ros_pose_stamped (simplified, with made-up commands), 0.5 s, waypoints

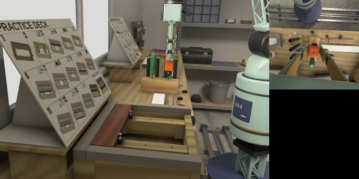R 516 -131 201, -1 0 -100, 57 82 -1, 54. Base. Camera 1155 1000 388, -35 -89 -28, -93 36 3
pose: {position: {x: 0.5162, y: -0.1314, z: 0.2006}, orientation: {x: -0.299, y: -0.954, z: 0.002, w: 0.003}}
gripper: {position: 0.0542}
base: {forward: 0.0000, left: 0.0000, turn_left: 0.000}

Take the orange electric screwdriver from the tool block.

pose: {position: {x: 0.5157, y: -0.1313, z: 0.1633}, orientation: {x: -0.299, y: -0.954, z: 0.002, w: -0.001}}
